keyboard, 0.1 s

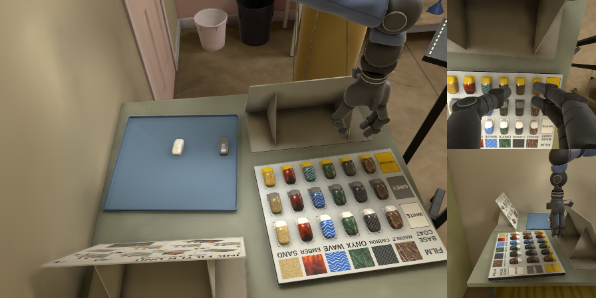R 326 725 618, 2 100 0, 100 -2 9, 40, tips 0 -32 177, 15 31 178, -15 31 178. Base. Camera 886, -5 79 61, 100 6 0

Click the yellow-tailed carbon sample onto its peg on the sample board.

> r3 w2 x1
